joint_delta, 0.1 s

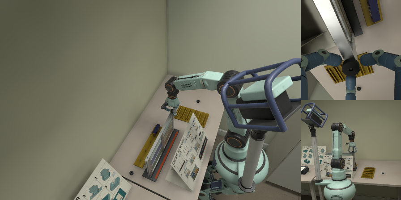R joints 19 3 109 4 59 41, 375 -128 248, 0 0 -100, 47 -88 0, 34, tips 0 -25 132, 22 12 133, -22 12 133. Torso joints 224. Base. Camera 213 721 1266, 24 -65 -72, -96 -27 -8

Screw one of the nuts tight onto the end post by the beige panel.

R500500500501500233500t500500500i500500500m500500500 B500500500
